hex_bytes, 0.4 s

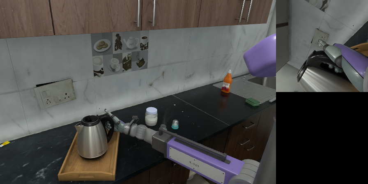R -190 591 908, -85 -21 -48, -49 1 87, 0, tips 65 95 80, 21 41 82, 5 34 72, -11 30 65, -28 38 69. Camera 763, 1 41 91, 100 -2 0

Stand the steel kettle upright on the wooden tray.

7B28077EC7FE80C800FFF800800800800800800800800800800800800800800800
